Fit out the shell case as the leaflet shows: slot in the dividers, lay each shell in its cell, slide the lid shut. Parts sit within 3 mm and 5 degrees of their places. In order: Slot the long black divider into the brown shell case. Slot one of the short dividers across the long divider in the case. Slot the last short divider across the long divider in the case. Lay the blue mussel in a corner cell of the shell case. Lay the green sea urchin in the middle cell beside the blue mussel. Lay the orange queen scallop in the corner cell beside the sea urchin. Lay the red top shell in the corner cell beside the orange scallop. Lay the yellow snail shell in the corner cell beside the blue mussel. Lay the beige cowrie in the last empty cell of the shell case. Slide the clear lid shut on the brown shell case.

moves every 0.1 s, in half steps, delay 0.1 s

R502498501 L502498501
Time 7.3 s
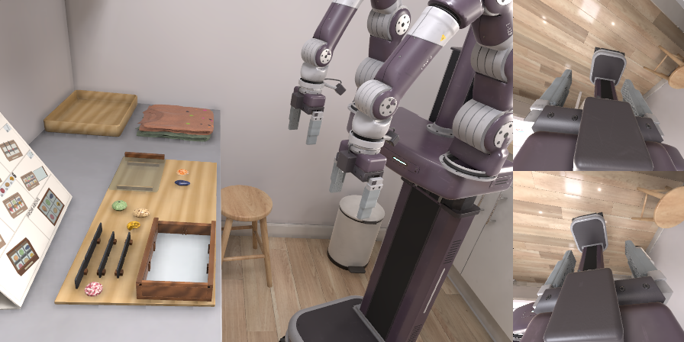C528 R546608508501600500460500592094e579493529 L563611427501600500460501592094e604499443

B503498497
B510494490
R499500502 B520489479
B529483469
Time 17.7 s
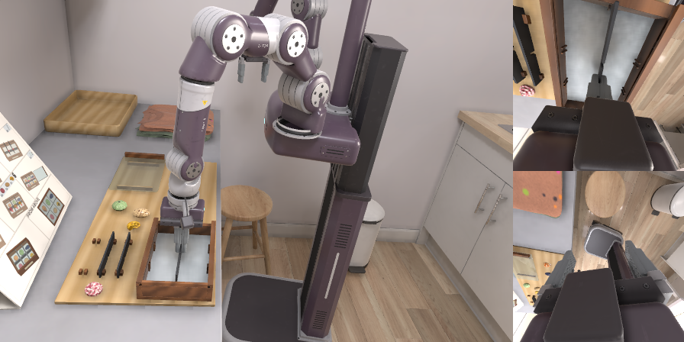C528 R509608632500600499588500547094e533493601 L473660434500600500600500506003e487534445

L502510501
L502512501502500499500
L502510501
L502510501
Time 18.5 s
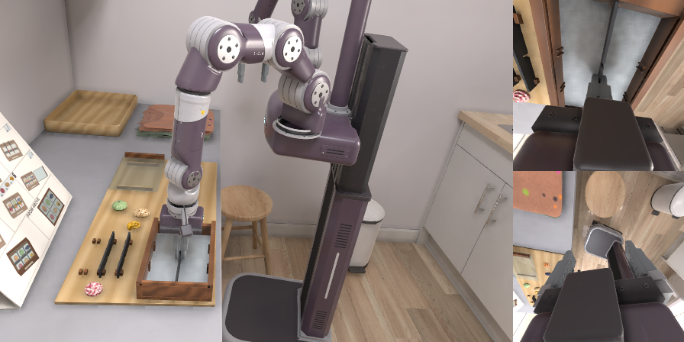C528 R509608632500600499588500547094e533493601 L473665434500600502600500506003e485538443

L502510501
L502508501
hold
L500500500
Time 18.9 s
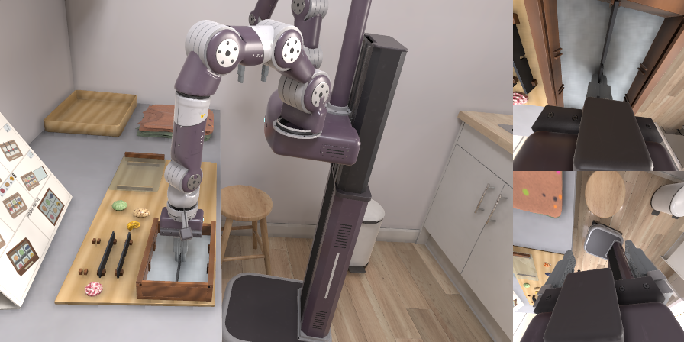C528 R509608632500600499588500547094e533493601 L473666434500600502600500506003e484540443

L502500501
hold
hold
hold
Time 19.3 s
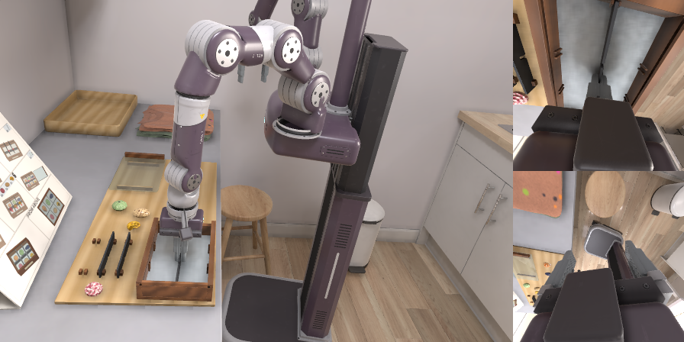C528 R509608632500600499588500547094e533493601 L473666434500600502600500506003e484540443

hold
L502500501500500500537
hold
hold
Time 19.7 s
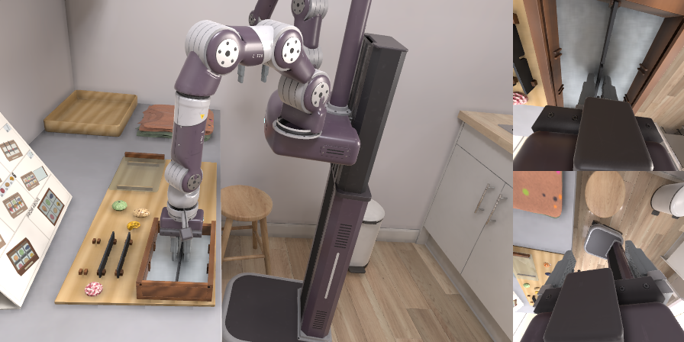C528 R509608632500600499588500547094e533493601 L473666434500600502600500506033e484540443

hold
hold
L502482501
L502460501
L492448498
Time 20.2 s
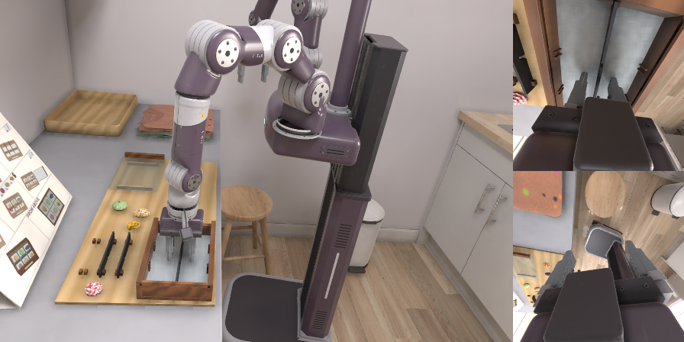C528 R509608632500600499588500547094e533493601 L473665434500600502600500506040e485539443

L474452497
L444466494
L414482490498498499500
L398494488
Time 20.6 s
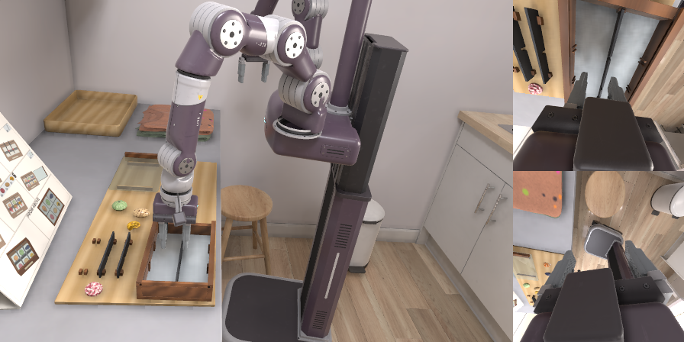C528 R509608632500600499588500547094e533493601 L467656433500600501600500506040e485532446

L392496486
L404496489
L422496492499498502500
L452496494
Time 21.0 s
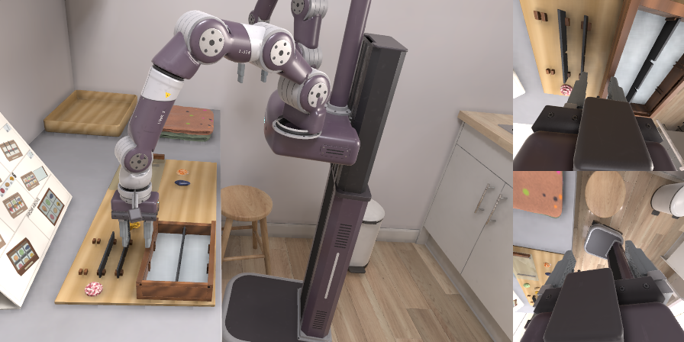C528 R509608632500600499588500547094e533493601 L446655430501600500600499507040e477538450

L480496497
hold
L502498501
L502498501499500502474
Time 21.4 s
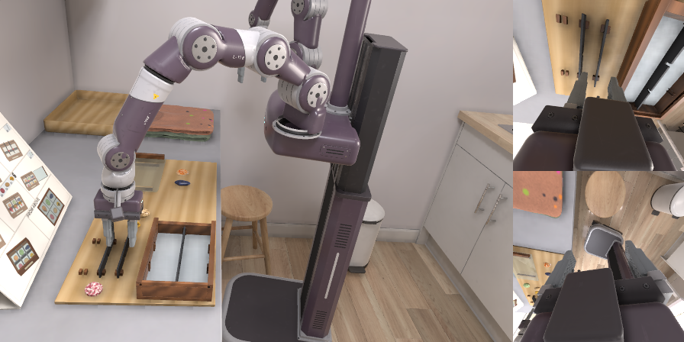C528 R509608632500600499588500547094e533493601 L440655429501600500600499508040e475541451

L501514502
L501536502
L501548502
L500546500
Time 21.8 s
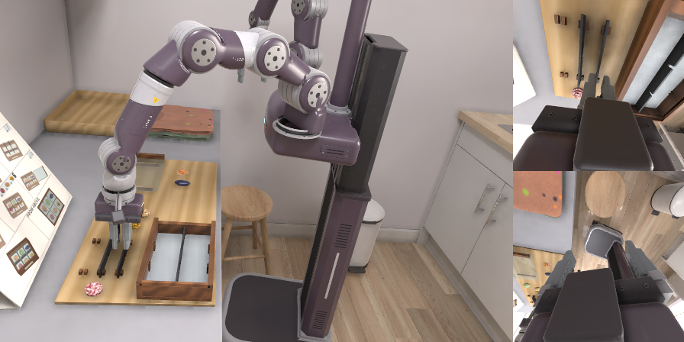C528 R509608632500600499588500547094e533493601 L440658429500600500600500508014e474543450

L502540501
L502534501
L502524501
L500510500
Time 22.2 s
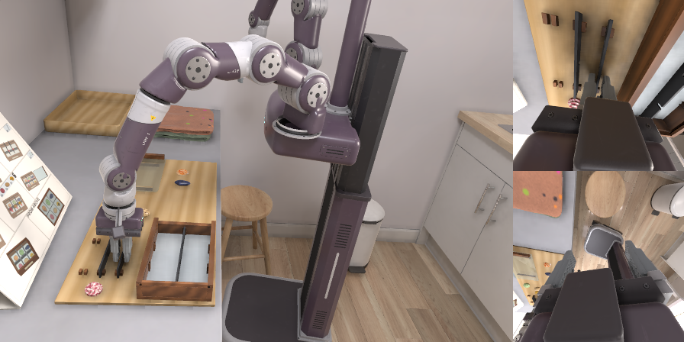C528 R509608632500600499588500547094e533493601 L439668429500600500600500508014e472551449

hold
hold
L502498501500500500486
hold
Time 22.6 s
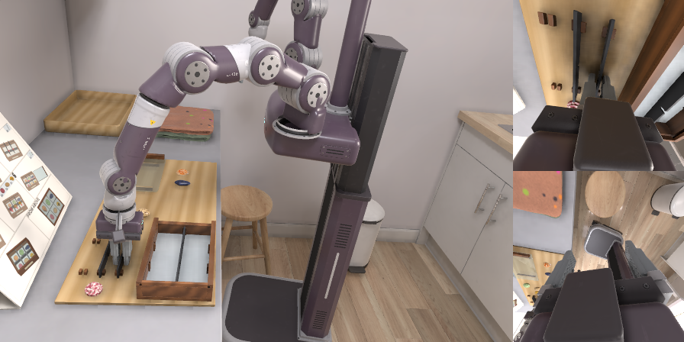C528 R509608632500600499588500547094e533493601 L439669429500600500600500508014e472553449

L502498501
L502482501
L502458501
L504442501
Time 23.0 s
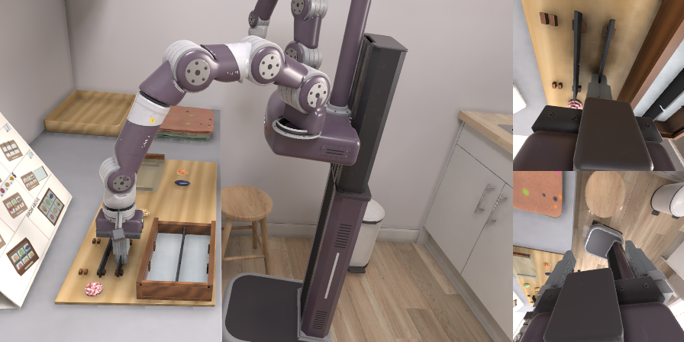C528 R509608632500600499588500547094e533493601 L439667429500600500600500508003e472552449

L504436501
L512442501502488501500
L527456499502470499500
L545470495501454498500
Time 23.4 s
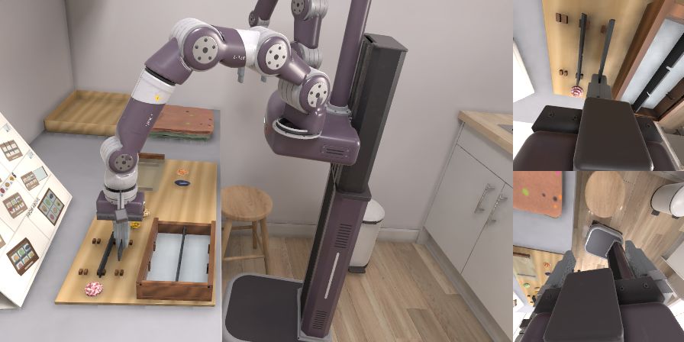C528 R509608632500600499588500547094e533493601 L441655429499600500599501514003e475541450

L556478492501442498500
L562484493500434500500
L564490494500430500500
L566494494501430498500
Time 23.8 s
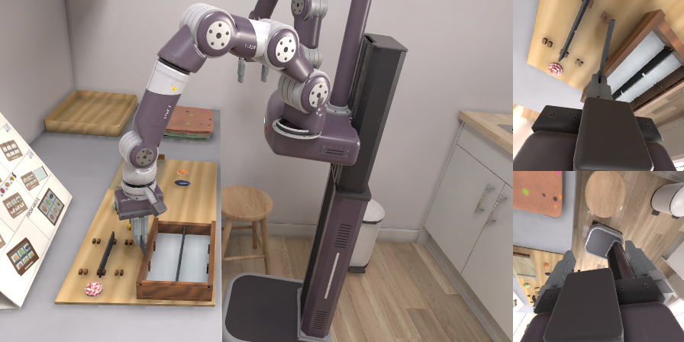C528 R509608632500600499588500547094e533493601 L452651428499600500584501554003e480533449

L564498492502432499500
L564500492502432501500
L564502492500432500500
L564506494501432498500
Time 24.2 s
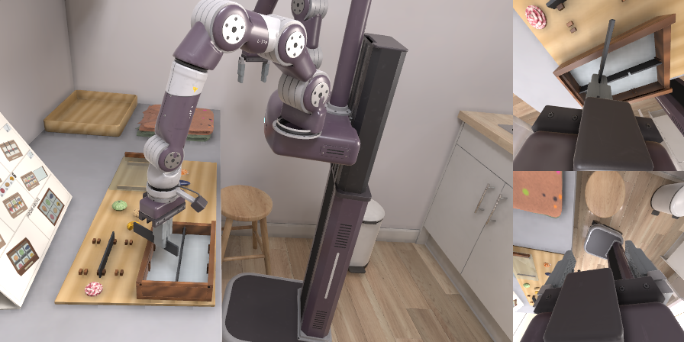C528 R509608632500600499588500547094e533493601 L465651427499600500547500588003e486530446

L562508493501434498500
L555510496500442500500
L546510498500452500500
L530506497500468500500
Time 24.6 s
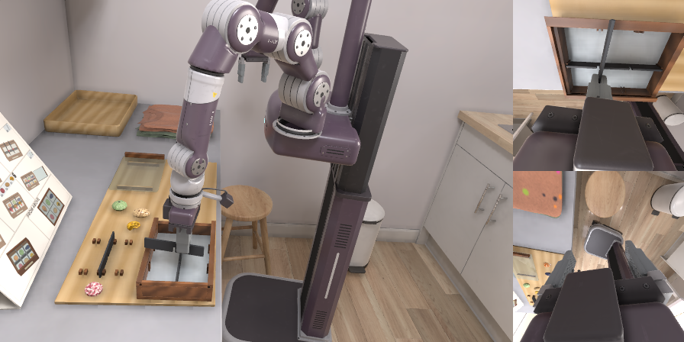C528 R509608632500600499588500547094e533493601 L476653426500600500508500600003e492529442

hold
hold
hold
L502500501
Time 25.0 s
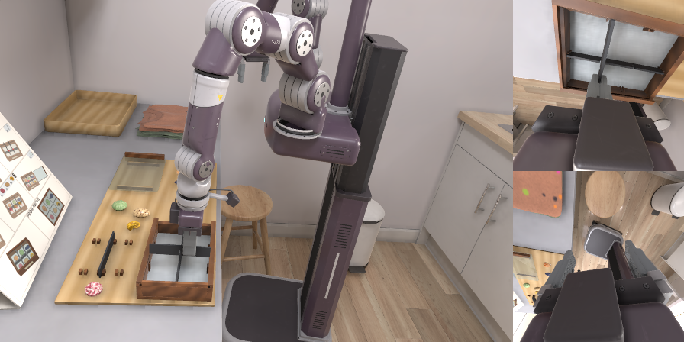C528 R509608632500600499588500547094e533493601 L479654425500600500494500600003e493529441

hold
L501502502501500496500
L499504504501500490500
L499506504501500490500
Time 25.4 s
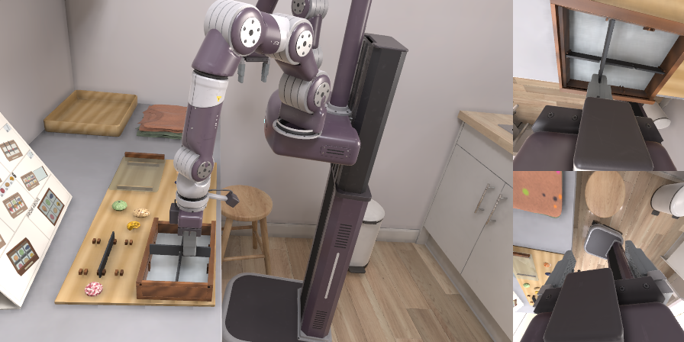C528 R509608632500600499588500547094e533493601 L480654426502600500494500600003e493529441

L499506502
L500506500
L500506500
L500506500499500502500
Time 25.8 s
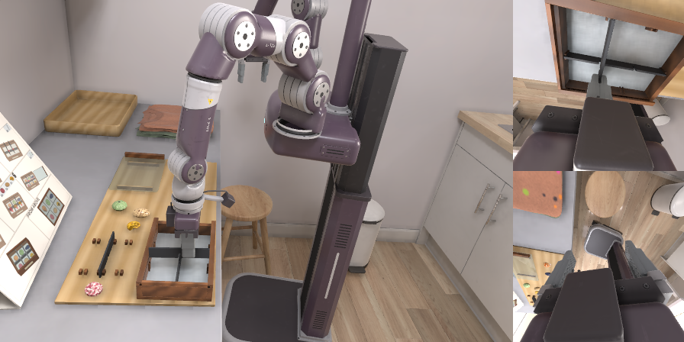C528 R509608632500600499588500547094e533493601 L479656426505600501494500600003e491531441

L500506500499500504500
L502506501498500506500
L502508501498500506500
L504508501498500506500
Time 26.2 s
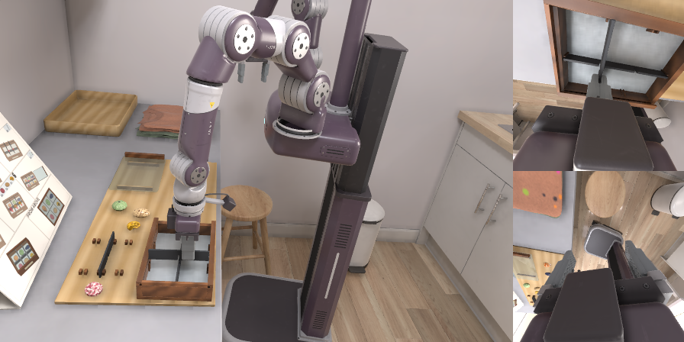C528 R509608632500600499588500547094e533493601 L479657426503600500494500600003e491533440

L502510501
L502510501
L502510501
L502510501
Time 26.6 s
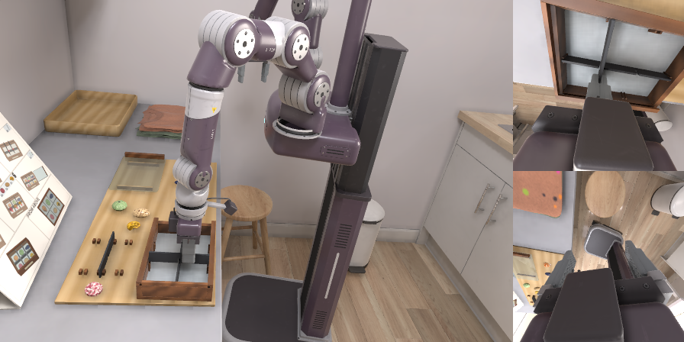C528 R509608632500600499588500547094e533493601 L479660426501600500494501600003e491534439

L502510501
L502510501
L502510501
L502510501
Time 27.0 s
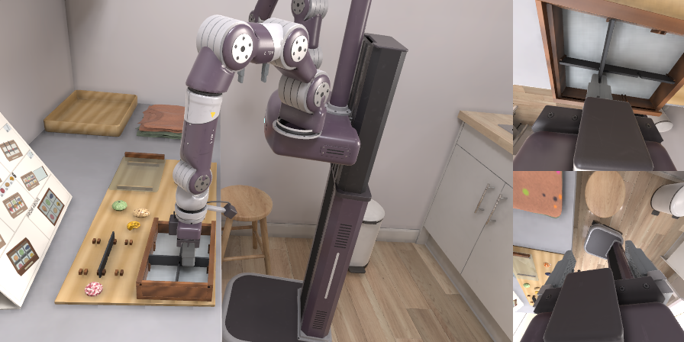C528 R509608632500600499588500547094e533493601 L479663426501600499494501600003e490536439

L502510501
L502510501
L502512501
L502512501
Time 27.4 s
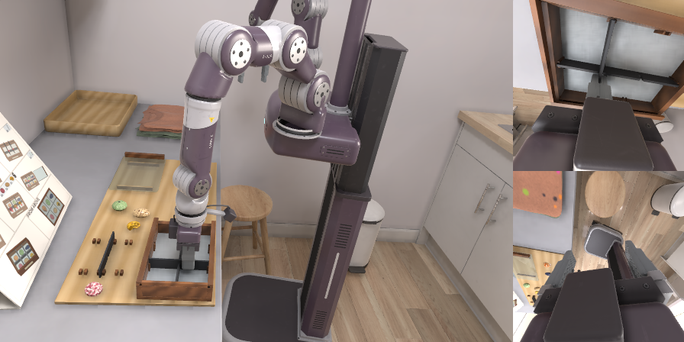C528 R509608632500600499588500547094e533493601 L479665426501600500494500600003e490539438

L502510501
L502510501
L502508501
L502498501
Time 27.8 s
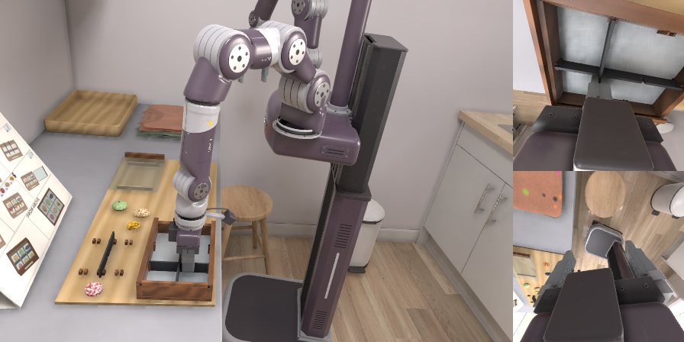C528 R509608633500600499588500547094e533493601 L479667426501600499494501600003e489541437

hold
hold
hold
hold
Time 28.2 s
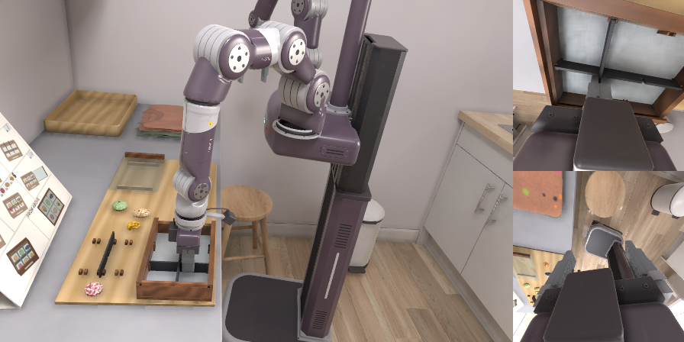C528 R509608632500600499588500547094e533493601 L479667426501600500494500600003e489541437

hold
L502500501500500500537
hold
hold
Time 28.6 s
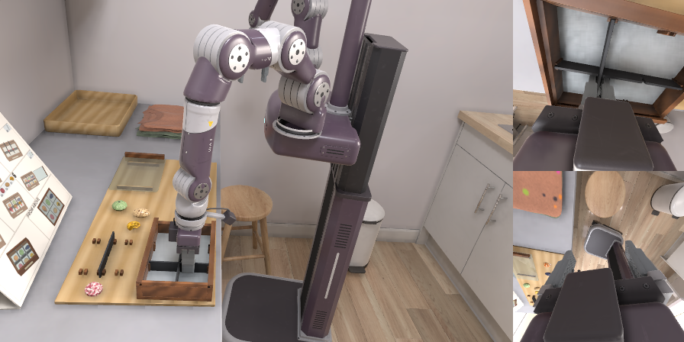C528 R509608632500600499588500547094e533493601 L479667426501600500494500600027e489541437

hold
L502496501
L502480501
L500456500
L491446502500508500500
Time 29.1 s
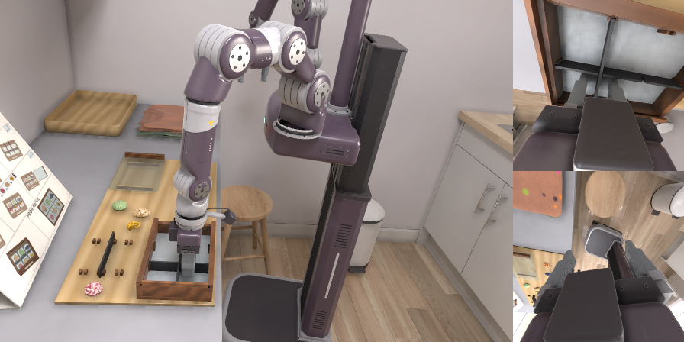C528 R509608632500600499588500547094e533493601 L479666426501600500494500600040e490539438

L481452503502518501500
L460468504502536501500
L437484504500556500500
L424494505500568500500
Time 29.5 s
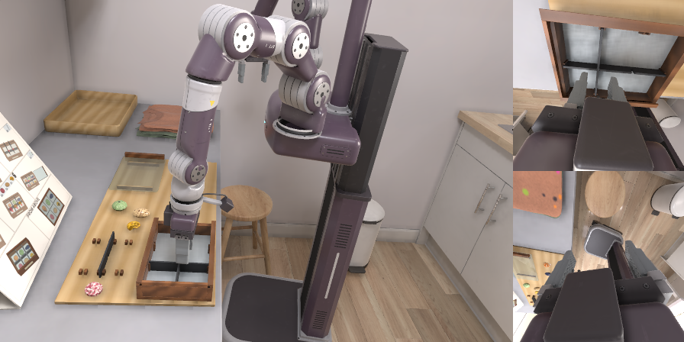C528 R509608632500600499588500547094e533493601 L475656426500600500508500600040e490532441

L422498506500570500500
L422498506500570500500
L422496504499570502500
L422494504501570502500
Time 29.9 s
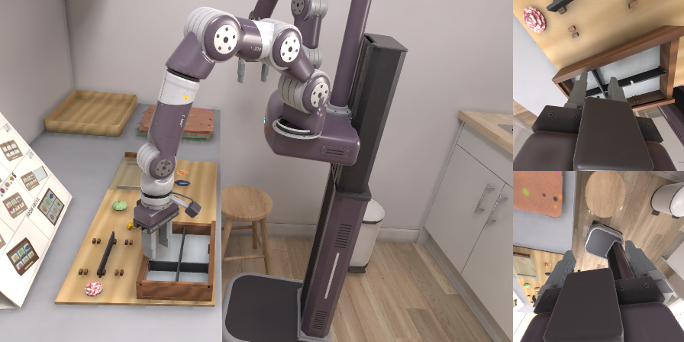C528 R509608632500600499588500547094e533493601 L459656427501600500555499584040e482535446

L422496506501570502500
L422496506499570502500
L424496505499570502500
L433496505499564502500
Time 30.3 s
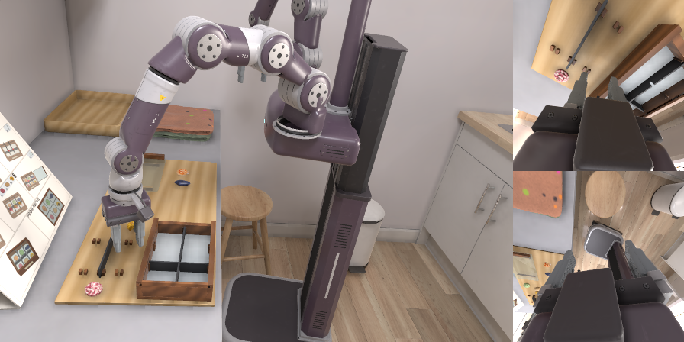C528 R509608632500600499588500547094e533493601 L442655427501600500589499546040e476540449

L443496504501552502500
L464498503501534502500
L485498500
hold
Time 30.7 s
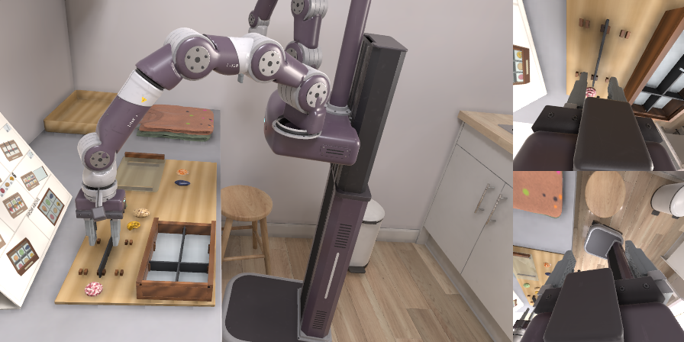C528 R509608632500600499588500547094e533493601 L430655428501600501600499509040e472546451

hold
L501522502498500501474
L501544502
L501550502
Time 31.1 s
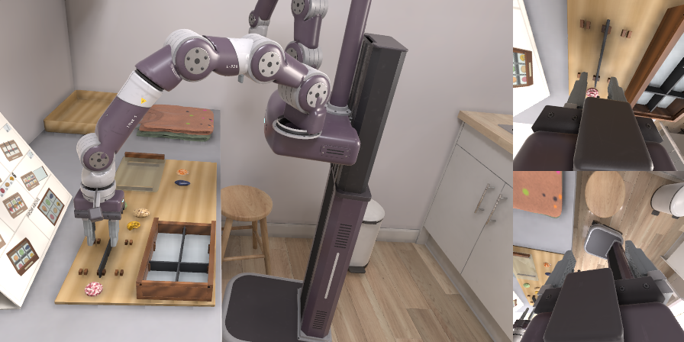C528 R509608632500600499588500547094e533493601 L429656428500600500600500508035e471548451

L502542501
L502538501
L502534501
L502520501
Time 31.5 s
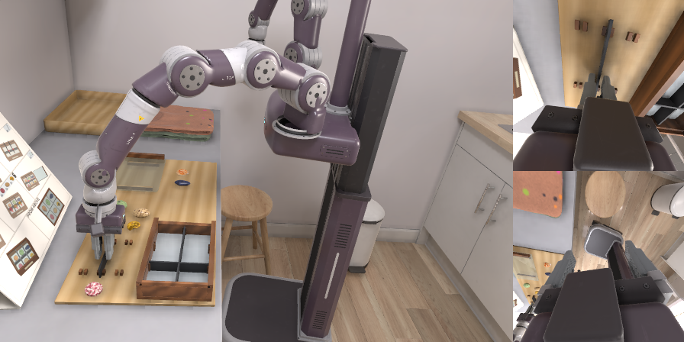C528 R509608632500600499588500547094e533493601 L429666428500600500600500508014e470556451

hold
hold
hold
L502498501500500500486
hold
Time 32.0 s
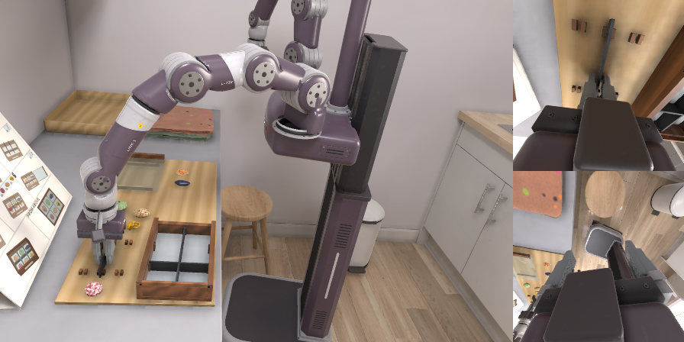C528 R509608632500600499588500547094e533493601 L429669428500600500600500508014e469558451

hold
hold
L502484501
L502460501
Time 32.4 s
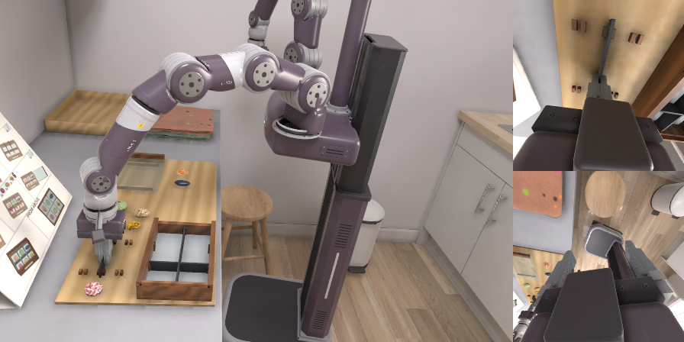C528 R509608632500600499588500547094e533493601 L429669428500600500600500508003e469559451

L502440501
L503432503
L515440506500488500500
L535454509502470501500
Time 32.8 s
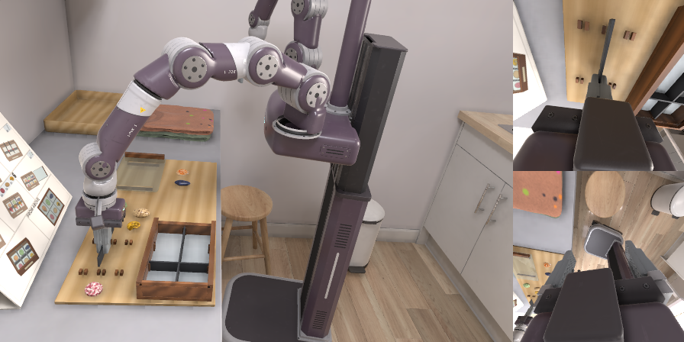C528 R509608632500600499588500547094e533493601 L430659428500600500600500508003e471549451

L554468514502452499500
L570476518502438499500
L579484523501430498500
L583490524501428498500
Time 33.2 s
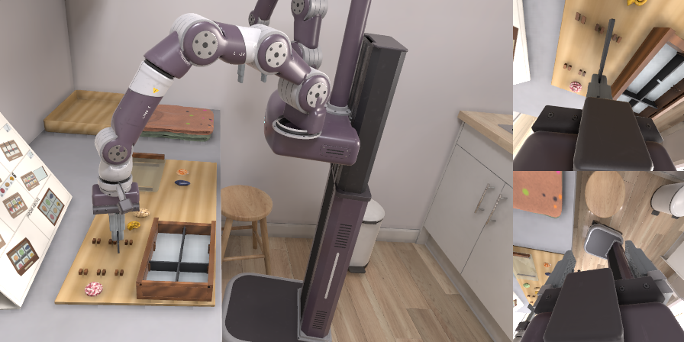C528 R509608632500600499588500547094e533493601 L439652431499600500592501539003e476538452

L583494524501430498500
L583498524502430499500
L583502522502428499500
L581504521501428498500
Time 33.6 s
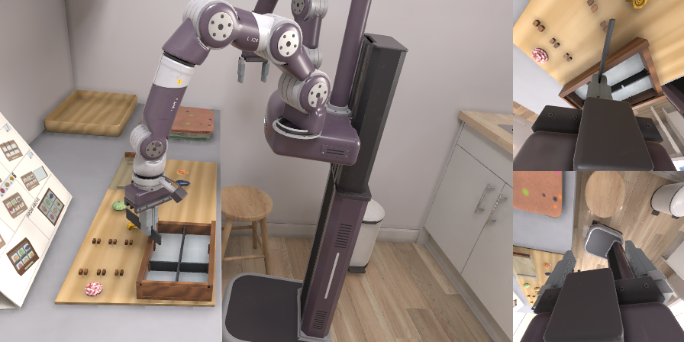C528 R509608632500600499588500547094e533493601 L456650436499600500561501579003e482529453

L575506522501432498500
L567508520500440500500
L560508516500448500500
L552510514500456500500
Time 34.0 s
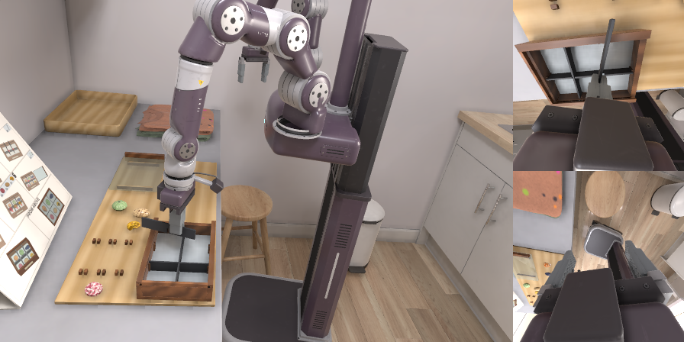C528 R509608632500600499588500547094e533493601 L471652441499600500517500599003e487527452

L539508510502468499500
hold
L506500502500496500500
hold
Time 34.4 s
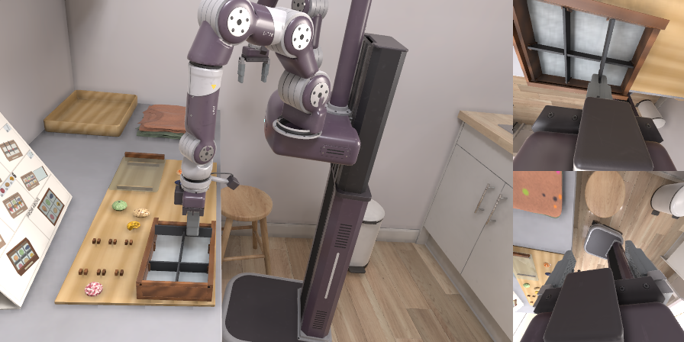C528 R509608632500600499588500547094e533493601 L479653443500600500494500600003e489527451

hold
hold
Re501500498 L499500502501500498500e488500497
L497502505502500494500e482504499
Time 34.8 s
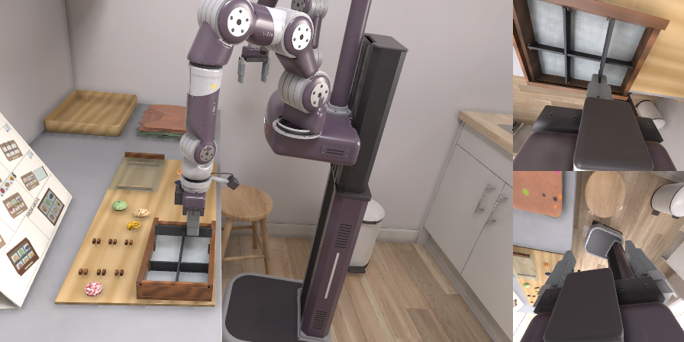C528 R509608632500600499588500547094e533493601 L479653443500600500493500600003e489527451

Re501500498 L497506505502502492500e477508500
L497508503500502494500e484508500
L501508502
L500506500
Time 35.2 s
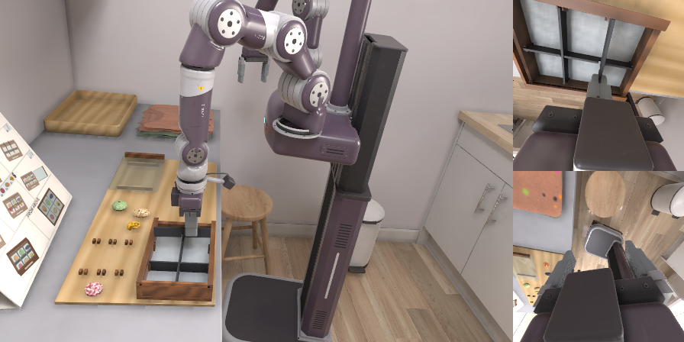C528 R509608632500600499588500547094e533493601 L478655444505600501494500600003e485528450

L498504499
L500504500499500504500
L500506500500500506500
L502508501500500506500
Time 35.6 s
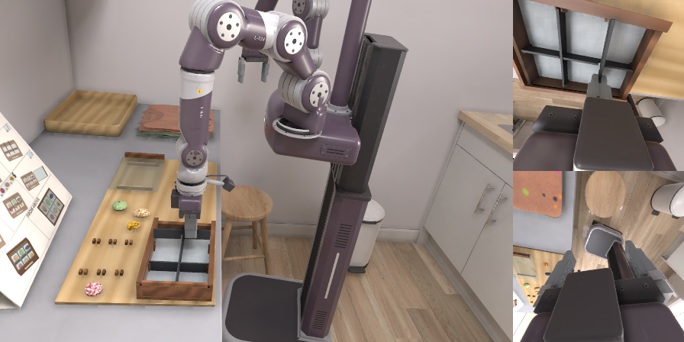C528 R509608632500600499588500547094e533493601 L478656444503600500494500600003e484529451

L502510499500500506500
L502510499
L502510501
L502510501
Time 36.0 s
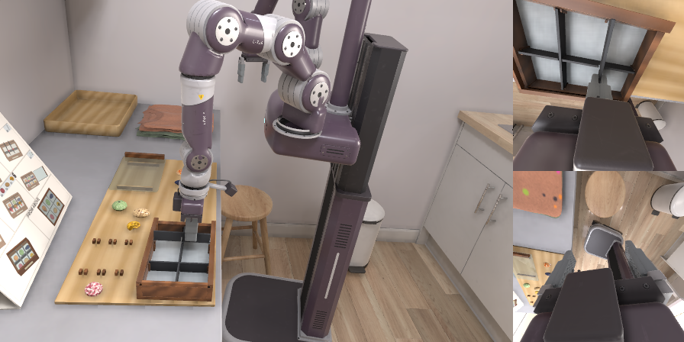C528 R509608632500600499588500547094e533493601 L478659444500600501494499600003e484531448

L502510501
L502510501
L502510501
L502510501
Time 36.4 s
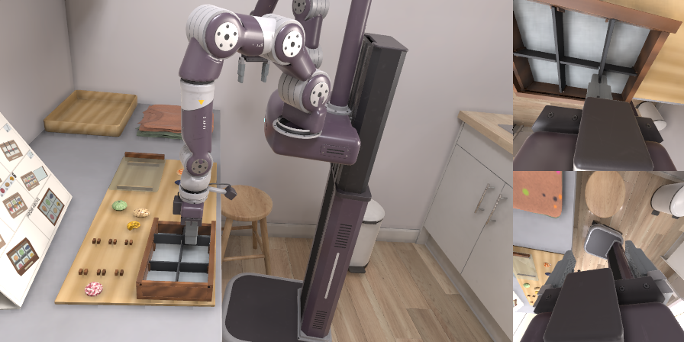C528 R509608632500600499588500547094e533493601 L478661444499600501494499600003e484534448

L501510502
L502510501
L502510501
Re500498500 L502512501e507514506
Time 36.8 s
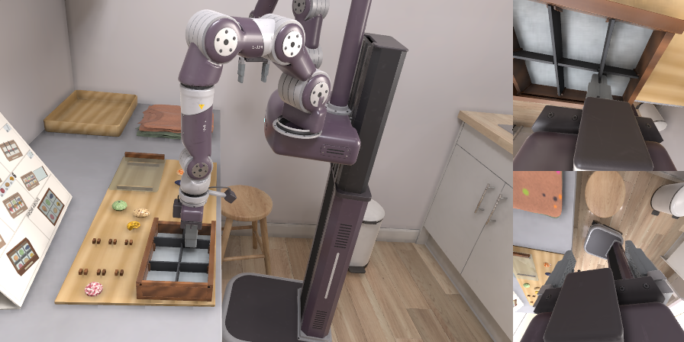C528 R509608632500600499588500547094e533493601 L478664444500600501494499600003e484536448

L499512502e507514506
L502510501e501512502
Re500502500 L502508501e501510502
L502510501e500512500
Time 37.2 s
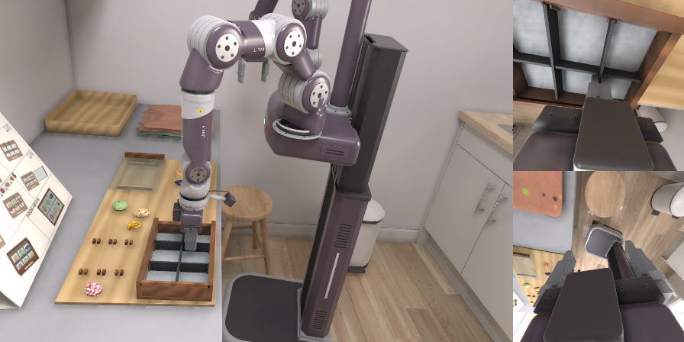C528 R509608632500600499588500547094e533493601 L478666444500600500494500600003e484539449

L502508501e498510499
L500498500500500500500
hold
hold
